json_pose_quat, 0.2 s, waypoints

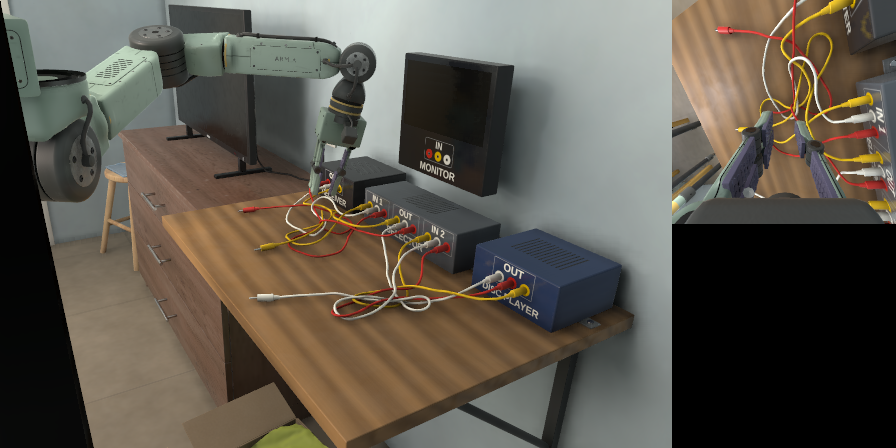R 725 90 112, -19 15 -97, 90 -36 -23, 27. Base. Camera 148 -783 458, 53 76 -38, 83 -56 2
{"arm": {"position": [0.725, 0.090, 0.112], "rotation": [0.115, -0.824, -0.554, 0.038], "gripper": 0.027}, "base": [0.000, 0.000, 0.000]}

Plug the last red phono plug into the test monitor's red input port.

{"arm": {"position": [0.704, 0.143, 0.112], "rotation": [0.093, -0.711, -0.696, 0.042]}}
